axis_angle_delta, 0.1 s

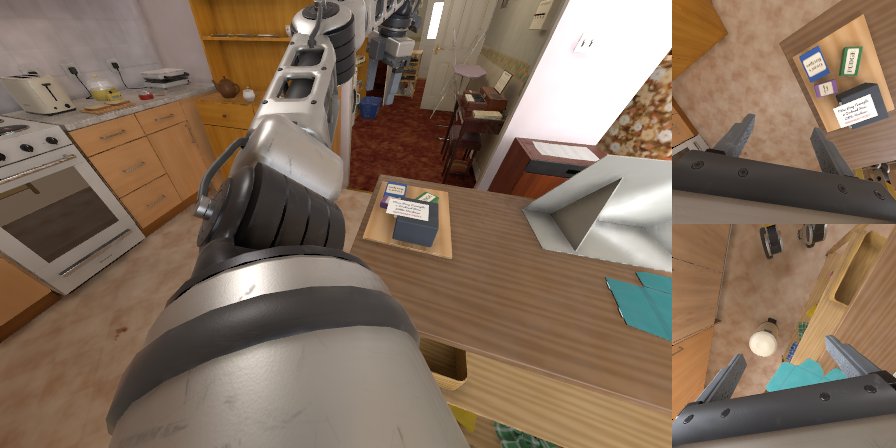R 443 -142 1138, 0 0 -100, 0 100 0, 110. L 354 704 1189, -3 21 -98, 24 -95 -21, 78. Base. Head 74 41. Camera 62 81 1318, 20 72 -66, 96 -27 0

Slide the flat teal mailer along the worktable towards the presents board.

right position: 0.0 0.0 0.0
left position: 0.1 0.0 0.0; rotation: 0.17 0.19 -0.97 0.2
base: 0.0 0.0 -0.4
